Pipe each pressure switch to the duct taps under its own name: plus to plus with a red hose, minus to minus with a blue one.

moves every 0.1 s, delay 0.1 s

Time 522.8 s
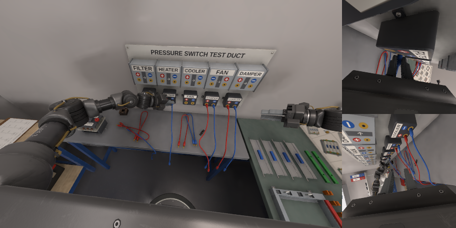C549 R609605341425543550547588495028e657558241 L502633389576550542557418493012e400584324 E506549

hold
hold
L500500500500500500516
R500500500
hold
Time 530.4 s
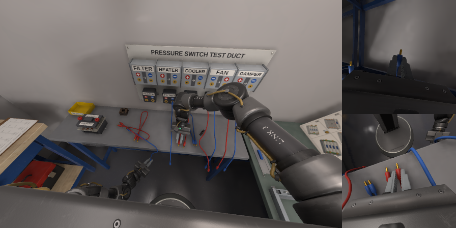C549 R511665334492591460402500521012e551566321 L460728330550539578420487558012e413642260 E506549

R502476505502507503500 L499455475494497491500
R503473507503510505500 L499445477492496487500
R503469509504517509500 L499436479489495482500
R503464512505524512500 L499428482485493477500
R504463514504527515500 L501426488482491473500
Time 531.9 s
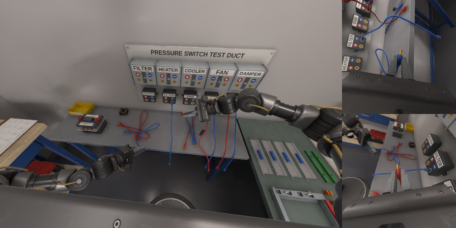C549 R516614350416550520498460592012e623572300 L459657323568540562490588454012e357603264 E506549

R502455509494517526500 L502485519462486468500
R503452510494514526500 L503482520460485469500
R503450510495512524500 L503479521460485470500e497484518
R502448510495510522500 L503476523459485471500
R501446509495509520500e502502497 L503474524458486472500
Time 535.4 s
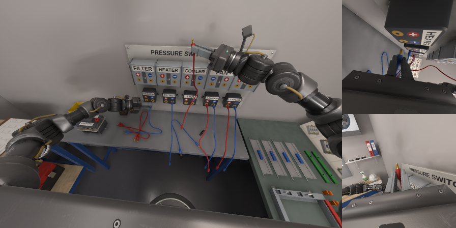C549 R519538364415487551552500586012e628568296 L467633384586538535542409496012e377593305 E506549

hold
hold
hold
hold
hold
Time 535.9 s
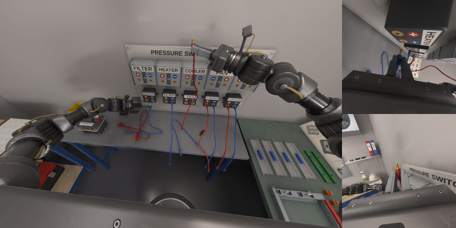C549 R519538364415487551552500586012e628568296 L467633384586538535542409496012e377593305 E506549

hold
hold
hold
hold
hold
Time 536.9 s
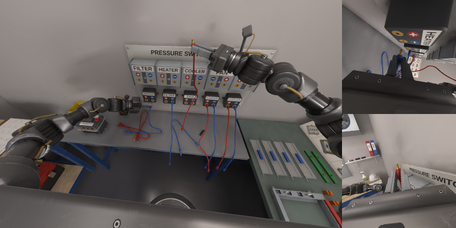C549 R519538364415487551552500586012e628568296 L467633384586538535542409496012e377593305 E506549

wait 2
L502499504
L503498509
L503499511e507496509
L502500510e506496508
L501500508
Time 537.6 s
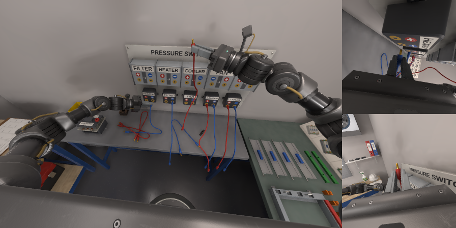C549 R519538364415487551552500585012e628568296 L468632387586538535542409495012e379592307 E506549

L500499506
L500500505
L501499506
L501500508
L501499509500499500500
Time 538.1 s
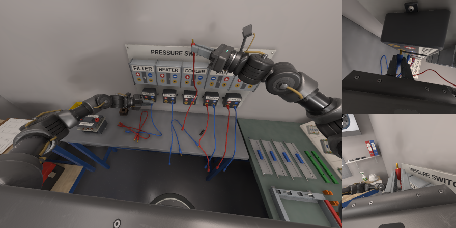C549 R519538364415487551552500585012e628568296 L468632390586538535542409496012e381591310 E506549

hold
L500499506
hold
hold
hold
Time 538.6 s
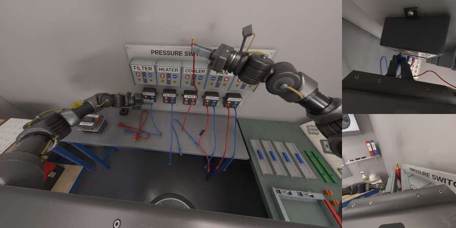C549 R519538364415487551552500586012e628568297 L468633392586538534542409496012e383591311 E506549

L500499509
L501499515
L501499520
L502499525
L502499525
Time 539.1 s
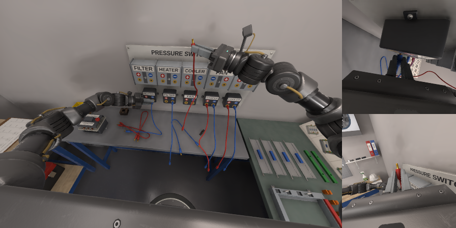C549 R519537364415487551552500585012e628568298 L469633394586539533542409496012e385590315 E506549

L502499525
R502504509 L502499526
L502499524
L502499517
L501499509
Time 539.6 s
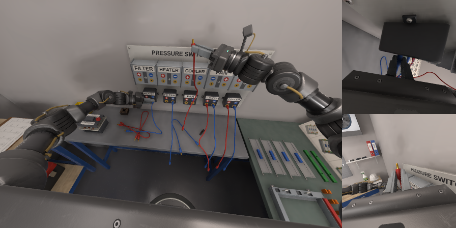C548 R519537365415487551552499586012e628568299 L469633396587539531542409496012e388590318 E506549

L501499503
R500502504 L500499499
R500500501 L500499498
hold
R500499499 L500498499
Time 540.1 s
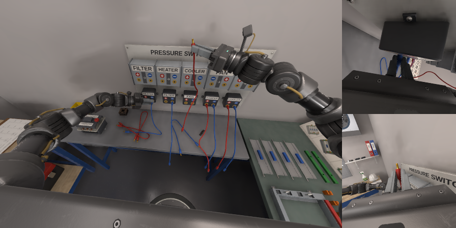C549 R519538364415487551552500586012e628568296 L468632393586538535542409496012e383591311 E506549

hold
L499498498
L500499499500500500500 B500500500
R499499498
hold
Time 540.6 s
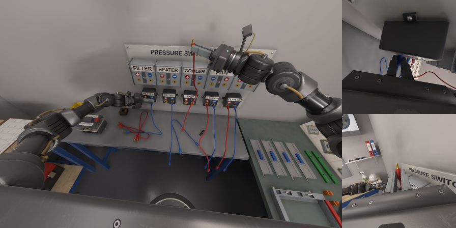C549 R519538364415487551552500586012e628568296 L468632393585538535542409496012e383591311 E506549

hold
L500499499500500500516
hold
hold
hold
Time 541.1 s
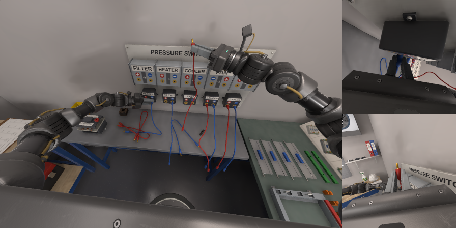C549 R518538364415487551552500586012e627568296 L468632393585539535542409496021e383591311 E506549

hold
hold
R500500497 L498500499
R500500489 L493497495
R500500478 L487492489
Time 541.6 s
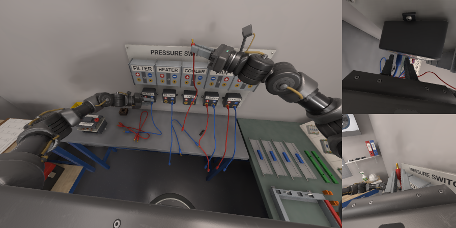C549 R518538363415487551552500586012e628568296 L468632392585539535542409496028e383591311 E506549

R500499465498499500500 L479486480501500500500
R501500454493497500500 L475479469501500501500
R503503447482493501500 L475471457500501502500
R507511447470491502500e524475477 L478464450500501503500
R510528457460492501500e523476477 L483462449
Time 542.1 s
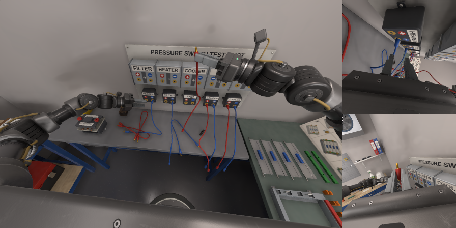C549 R519539343412494548547516587012e635566290 L457622378585540535544410496028e369587301 E506549

R510547471455495500500e514485483 L489464454500501502500
R507561487455500499500e506497492 L494470464
R503569498458505498500e498504501 L497476474
R500575504463510497500e494512506 L498485483
R498577504470514497500e491520508 L499491490
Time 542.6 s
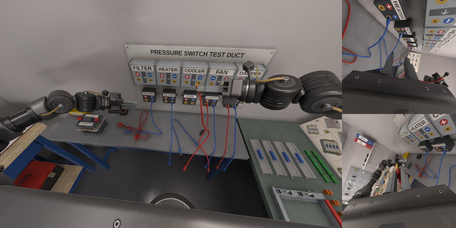C549 R523566333412527539546571554012e640560283 L452607359584542535547412495028e354576287 E506549

R497578502478516498500e489531506 L500496495
R497578500484516498500e488539503
R497579499486515498500e486544500
R498577501487515499500e486545496 L500500501
R500574507488514500500
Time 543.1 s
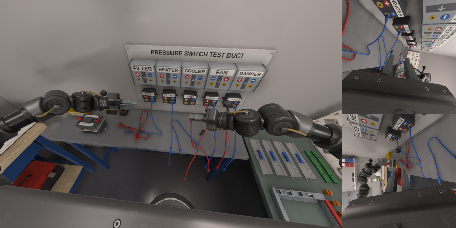C549 R521606334425545548557581512012e635577285 L452605357584542534546412495028e353575285 E506549

R502564521490512500500
R502542546494507500500
R501522566
R501509572499501500500e475495529
R501506566e476492528
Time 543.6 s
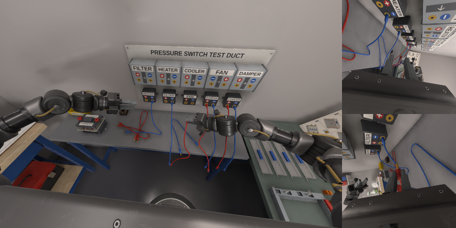C549 R521630354432551552557582495012e626592287 L452605357584542534546412495028e353575285 E506549

R502503555
R502501540
R502499526
R501499515
R501499508
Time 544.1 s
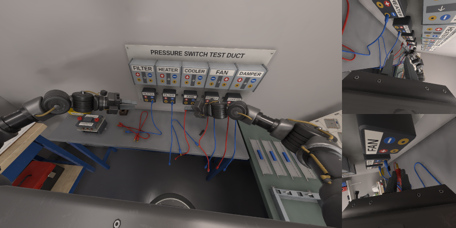C549 R522632376432551552557582494012e616590298 L452605357584542534546412495028e353575285 E506549

hold
hold
hold
hold
hold
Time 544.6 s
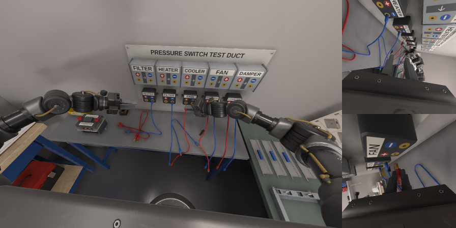C549 R522632377432551552557582494012e615589298 L452605357584542534546412495028e353575285 E506549

hold
hold
R500500500
hold
hold
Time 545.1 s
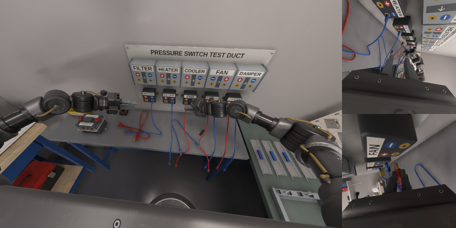C549 R522632377432551552557582494012e615589298 L452605357584542534546412495028e353575285 E506549

hold
hold
hold
hold
hold
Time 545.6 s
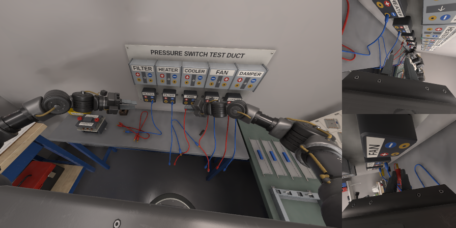C549 R522632377432551552557582494012e615589298 L452605357584542534546412495028e353575285 E506549

hold
hold
hold
hold
hold
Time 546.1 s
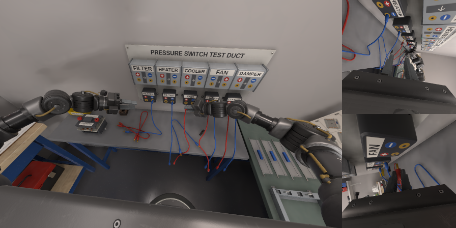C549 R522632377432551552557582494012e615589298 L452605357584542534546412495028e353575285 E506549

hold
R500500501
R501500506499498500500
R501500512497496500500
R501500514
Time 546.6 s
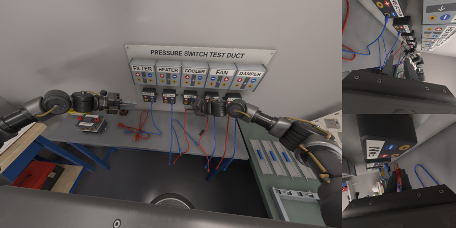C549 R522632379431552551557582494012e615589299 L452605357584542534546412495028e353575285 E506549

R501501512
R501500508
R502499506
R501499505
R501500506
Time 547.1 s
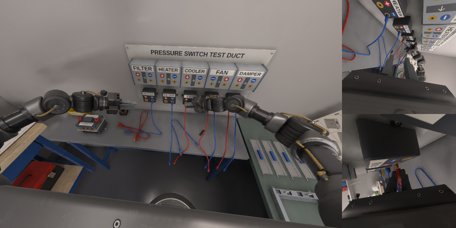C549 R523632384430553549557582494012e611587302 L452605357584542534546412495028e353575285 E506549

R501500508
R502500509
hold
R501500506
hold
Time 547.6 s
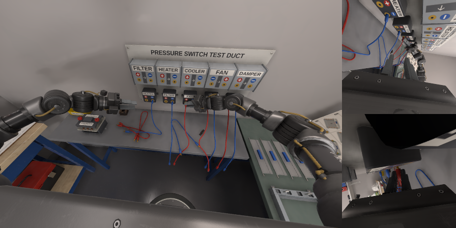C549 R523632386430553548557582494012e610587304 L452605357584542534546412495028e353575286 E506549

hold
hold
hold
hold
hold
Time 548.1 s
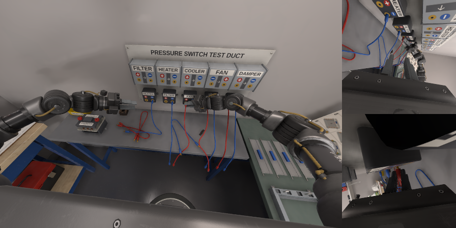C549 R523632386430553548557582494012e609587304 L452605357584542534546412495028e353575286 E506549

hold
R502500510
R502500515
R503500521
R503500525e489493509
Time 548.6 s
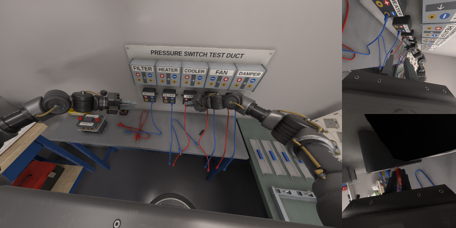C549 R523632388429553547557582494012e608586306 L452605358584542534546412495028e353575286 E506549

R503500524
R503500526
R504500527
R504500525
R503500517
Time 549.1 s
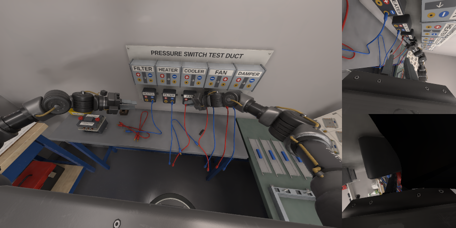C549 R523632391428554543558582494012e606584310 L452605358584542535546412495028e353575288 E506549

R502500508
R501500503
R500500498
R500499498
R501499498
